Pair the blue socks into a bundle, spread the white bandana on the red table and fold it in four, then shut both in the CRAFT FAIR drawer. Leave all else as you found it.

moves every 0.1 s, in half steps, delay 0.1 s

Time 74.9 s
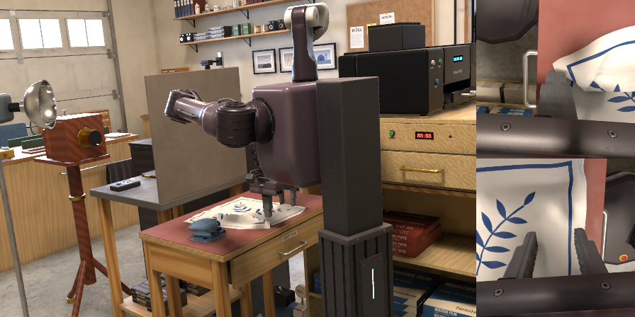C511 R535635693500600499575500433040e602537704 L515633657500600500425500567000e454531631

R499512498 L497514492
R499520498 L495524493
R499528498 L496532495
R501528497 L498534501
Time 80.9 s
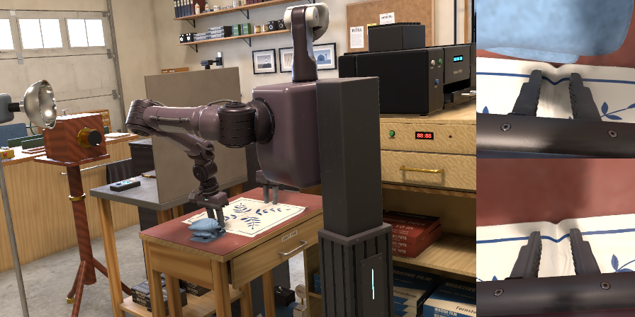C511 R521643729494600494576500435031e586542705 L470643669511598513424500565030e430535606

R501506497500500500490 L501504497500500500490
R501506497500500500490 L499504498500500500490
R501506497500500500490 L499504498500500500490
R501504497500500500490 L499504498500500500494
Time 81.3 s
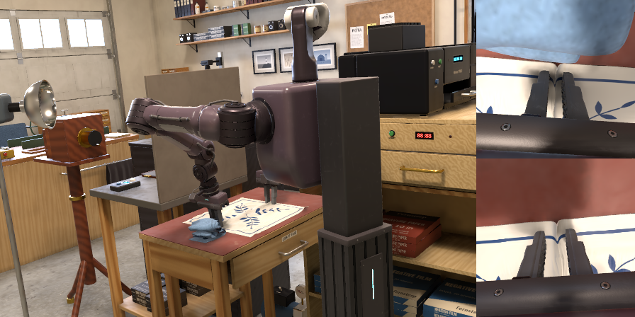C511 R521643729494600494576500435021e585542705 L470643669512598514424500565011e430534606

R501504497498500501490 L499504498500500500495
R501506497498500501490
R503506497500500500493
R503506497500500500494
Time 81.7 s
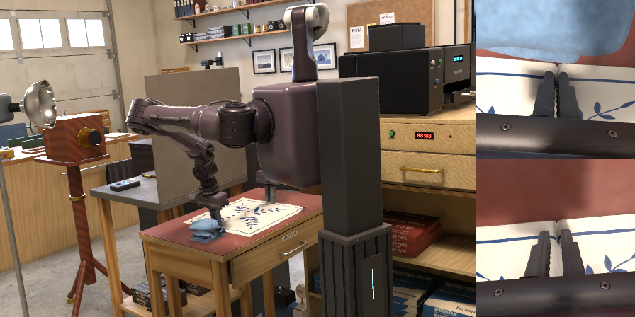C511 R521643729494600493576500435012e585542705 L470643669512598514424500565003e430534606

hold
hold
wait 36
R501494497 L499494498
R502480499 L499478498
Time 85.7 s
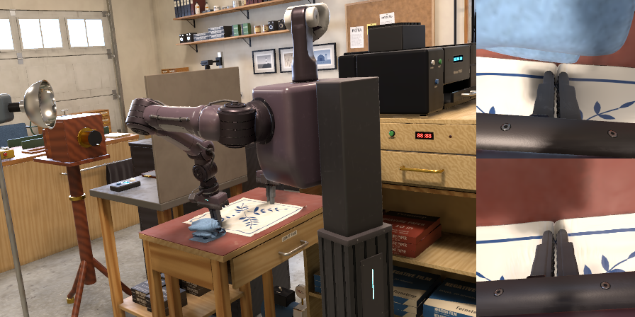C511 R521643729494600493576500435003e586542705 L470643669512598514424500565003e430534606

R498452505503500501500 L499452504501502502500
R496428508e504462501 L496430512501502504500
R492412518506502504500e501454497 L488414526504500505500
R486406533506502506500 L482406538506502506500
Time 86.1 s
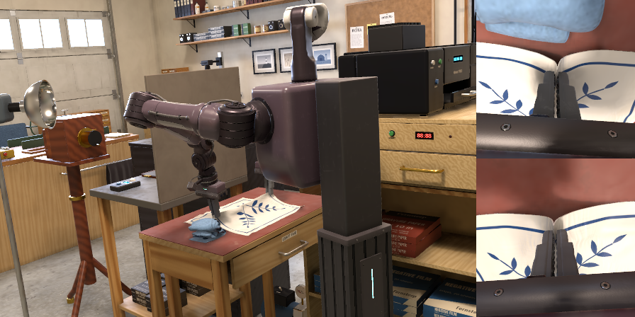C511 R520632731493600495576502435003e588537705 L469631672510599514424498565003e430529604

R478404544509502507500 L473404548508502510500e517450505
R469404549512502510500 L467404556510502511500e520450508
R459404551513502512500 L457406558512502515500e518454504
R450410550514500514500 L449410554514500514500e518462502
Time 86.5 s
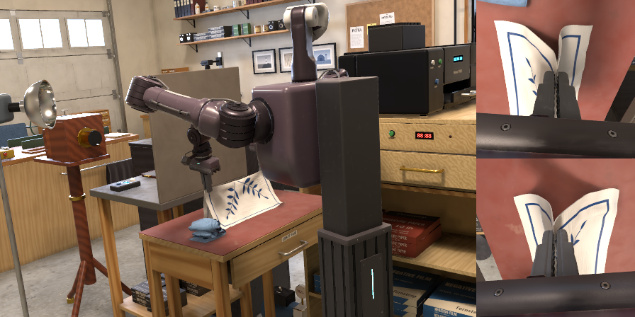C511 R514611742486599503574513434003e588528704 L463610683503598521426488566003e432518604

R450430545513500512500 L449430548513500512500e514472503
R458456536510500509500 L458458536510500511500
R480492516 L482492515504500505500
R509522490500500500500 L509522490499500498500
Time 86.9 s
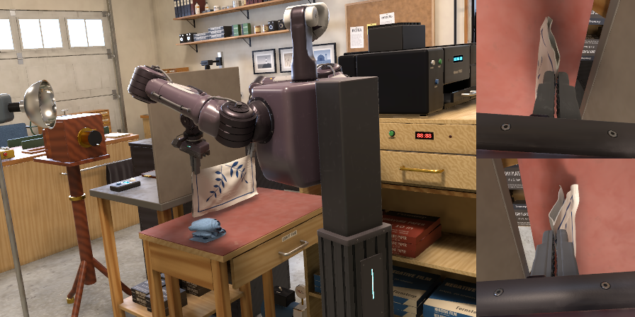C511 R504598751478597510573523436003e582522702 L453598693494596529428476565003e435511604

R541534462496500495500 L540534462496500495500
R564534441494502494500 L562534442494500494500
R575530431494500494500 L575530431494500494500e494510496
R580530427494500494500 L577530425496500495500e494508494
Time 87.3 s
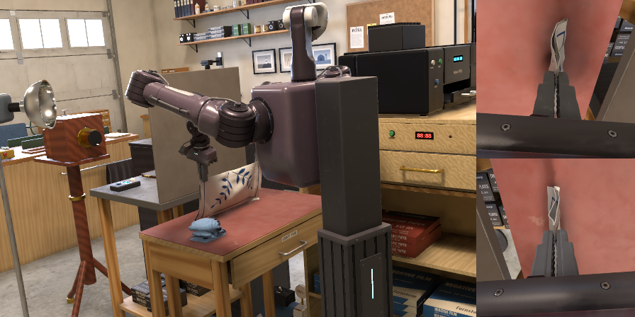C511 R514605742481598507573519435003e590525703 L462605684498597525427482566003e433514603

R578534427494500494500 L578534427496500495500e494514500
R576544428495500493500 L577544430494500494500e498520511
R573554431495500493500 L573554431494500494500e500526519
R570560434494500494500 L570562434494500494500e500532523
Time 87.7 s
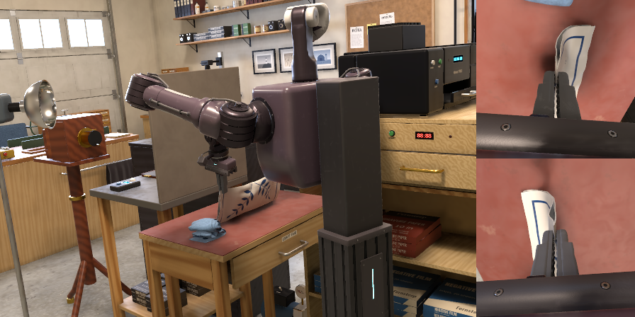C511 R531614727486599504574513434003e608528702 L480614669502598521426487566003e432516603

R560562442494500496500 L560562442495500493500e502536525
R551562452494500494500 L548562451495500493500e508538527
R538558463494500494500 L538560463494500494500
R528556471494500494500 L528558471494500494500
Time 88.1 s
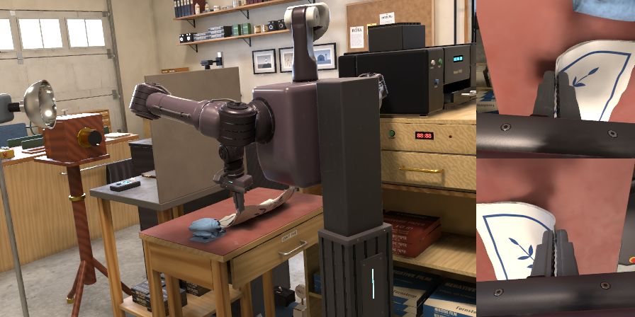C511 R544628716490600499574507433003e618534699 L492628657506598517426493566003e433524608

R523554475494500494500 L522554477495500493500
R520548478496500495500 L520548478496500495500
R515534484499500496500e491508503 L515534482497500497500
R511522490499500496517e487504505 L510522488499500496517
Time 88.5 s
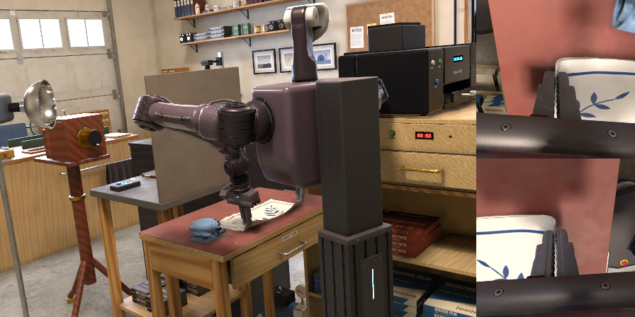C511 R549639711494600495574501433003e618539699 L497639653510599513425499566003e434532612

R504510494e489502504
L501502496
L499498498
hold
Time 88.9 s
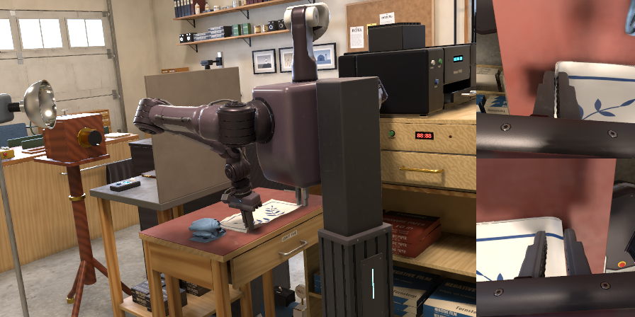C511 R550642710496600495574500433020e618539699 L498641652511598513425500566003e434535613

hold
L501498497
R504496492 L504498492
R510494488 L510496488
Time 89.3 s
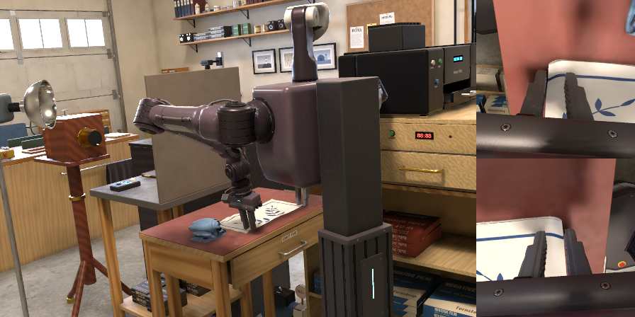C511 R550641710496600495574500433020e618539699 L499641652512598513425500566020e434535613

R517486483 L517488481
R520476478 L520476480500502500500e506484506
R513462478500506500500 L515464488498510501500
R504454482498514501540 L504456505497520503540
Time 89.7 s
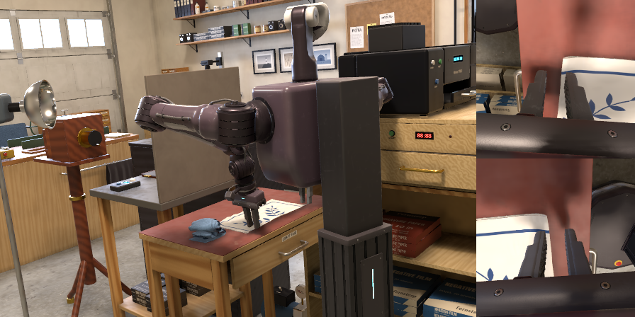C511 R554638706495600495574500433020e622538697 L502637649512599513426500568020e435533613

R486458484499528503500 L486458533496540506500
R471468483499544503500 L470468560493560509500
R459476481497556503500 L458476579494576513500e541454532
R450482480497564503532 L457482588495586515521
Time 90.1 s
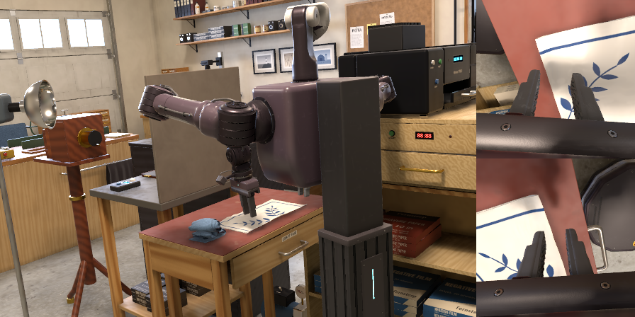C511 R550629703492600496554501416029e624536696 L498630658509599505455500589041e438526616

R446488475498568505500e467496516 L465488593498588511500
R441496466499570509500 L478496593501584508500
R433506454500574513500 L495508593501576502500
R427518444500576513500 L511516596499572498500
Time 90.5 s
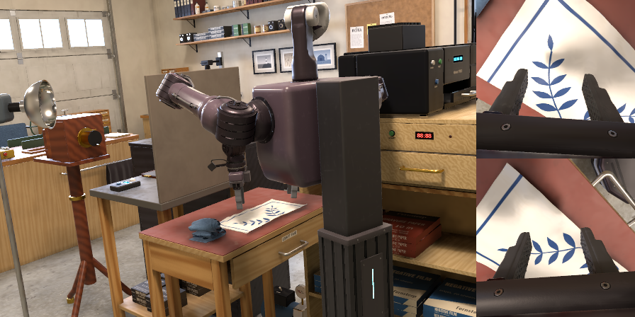C511 R537628697486599500505501400054e618536699 L491628679503600499518500598059e451518626

R428522441503574514500 L521522594498566494500
R432520446503568514500e420520520 L525522587498556494500e579554548
R449516459503550509500 L520516563500542494500e559556534
R466508472502532506500 L512510538501526496500e542544521
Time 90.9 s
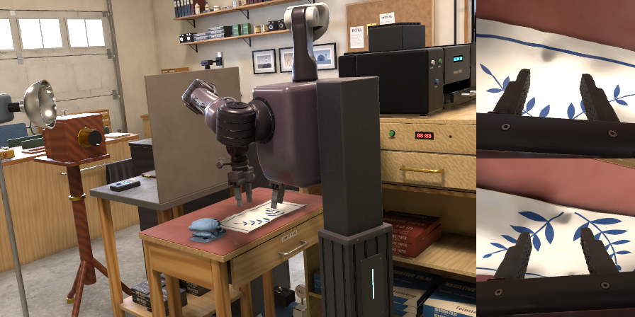C511 R522633685479597511454500411054e604541703 L496633700506600495560501580055e468525638

R485502482501518504500 L504504516502512499500e523526511
R497500492
hold
L499498498500500500500
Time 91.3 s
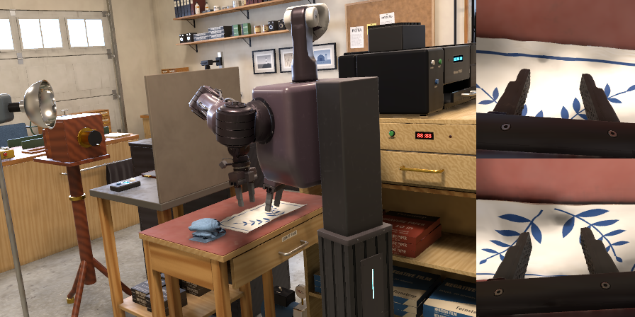C511 R519634683478597515444500417054e596543704 L497634703506600494567500575055e473531640

hold
hold
hold
hold
L498498494
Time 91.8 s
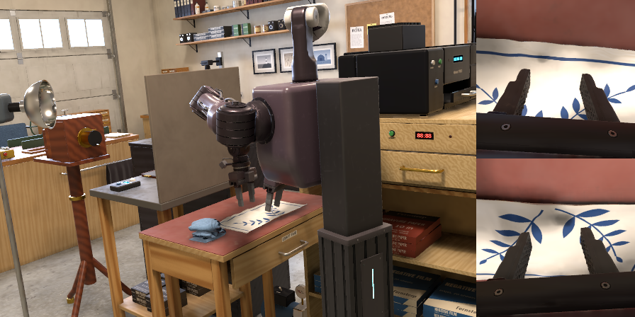C511 R519634683478597514444500417054e597543704 L497634703506600494567500574055e474531640

L498496494
hold
L499498496
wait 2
R499508498 L499508496
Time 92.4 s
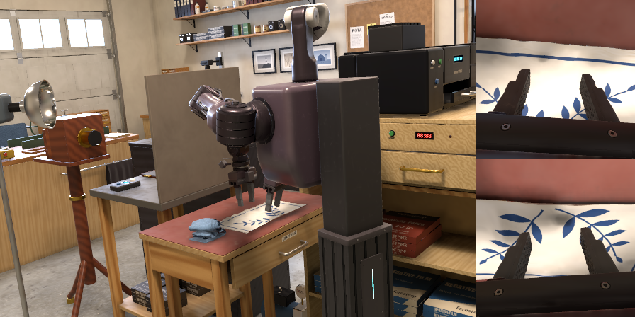C511 R520634683478597514444500417054e597543704 L497634703506600494567500574055e473531640

R499518498 L499518496
R499530498 L501532496e502540506
R499538498 L501540496e506548504
R499534498 L498536494e506540504
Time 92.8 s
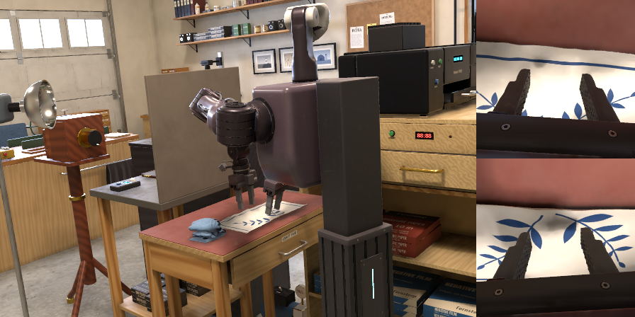C511 R519638683478597514444500417054e596545704 L497638703507600494567500574055e473535641

R499522496 L499522496e506528504
R499510496 L499510496
hold
hold
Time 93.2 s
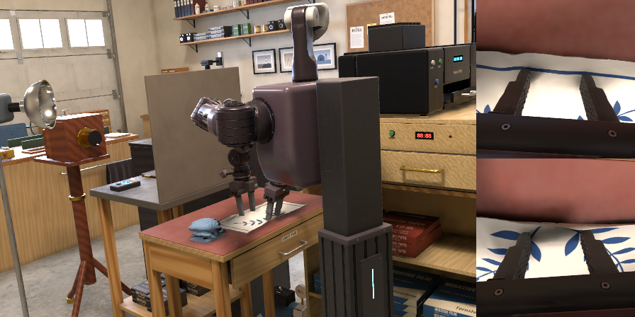C511 R519643683478596515444500417054e595548704 L497643703506600494567500574055e473540641

R501506497499500498490 L499504496500500500490
R501506497499500498490 L499504496500500500490
R499504496500500500490 L499504496500500500490
L499504496500500500490
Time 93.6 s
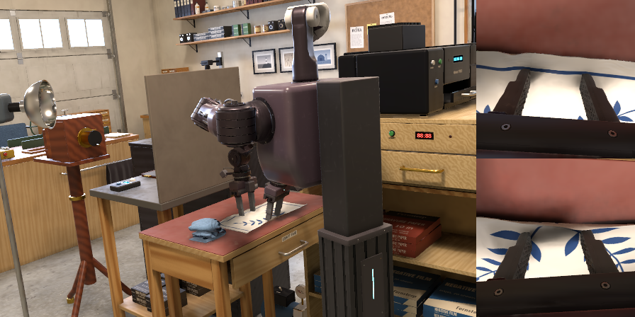C511 R519643683478597515444500417054e595548704 L497643703506600495567500574050e473540641

R501506497500500500490 L499504496500500500490
R501506497499500498490 L499504496499500498490
R501506497499500498490 L501504496499500498490
R501506497500500500490 L501504496498500501490
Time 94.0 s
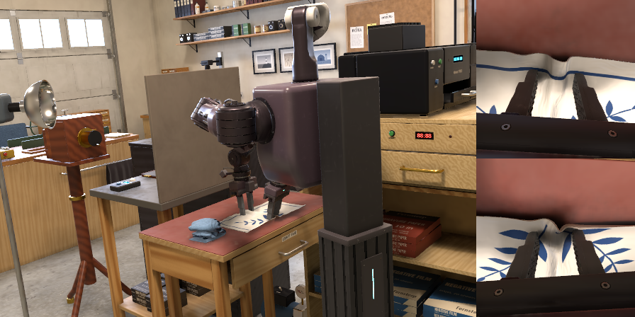C511 R519643683478596515444500417034e595548704 L497643703507600495567500574035e473540641

R502504499500500500490 L501504496498500501490
R502506499499500498490 L499504496500500500490
R501506497499500498490 L499504496500500500490
R501504497500500500492 L499504496500500500492
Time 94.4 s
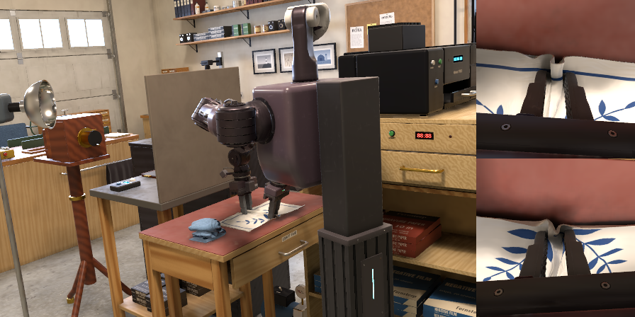C511 R519643683478596515445500417016e595548704 L497643703506600494567500574017e474540641

R501506497500500500492 L499504496500500500492
L499504496500500500495
L499504496500500500495
L499504496499500498495
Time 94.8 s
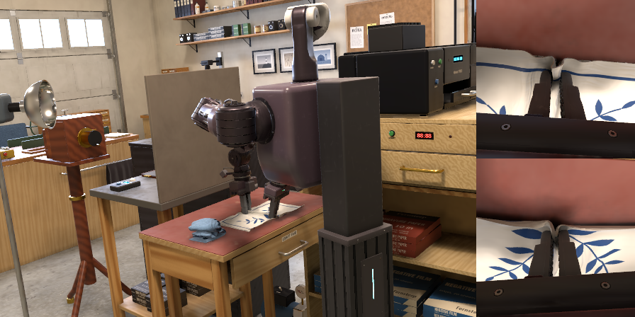C511 R519643683478596515445500417006e595548704 L497643703506600494567500574010e474540641

L499504496499500498495
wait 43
L499502496
L499494496
L499486498500500500522
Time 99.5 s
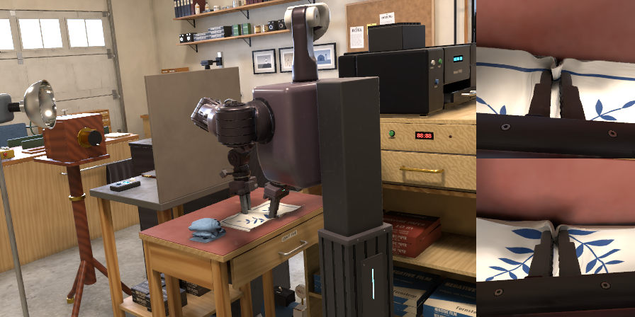C511 R519643683478596515445500417006e595548704 L497643703507600494567500574009e473540641

L499486498
hold
hold
hold
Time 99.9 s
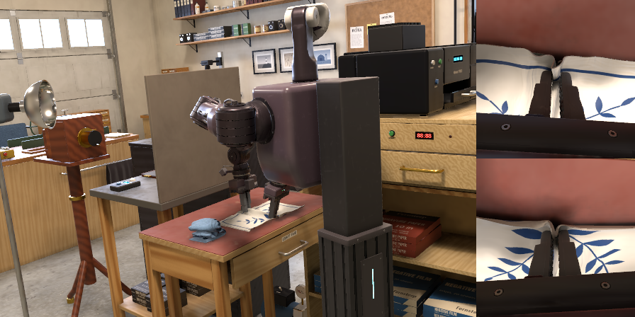C511 R519643683478596515445500417006e595548704 L497641703507600494567500574008e473539641

hold
hold
L502500499
L504502501
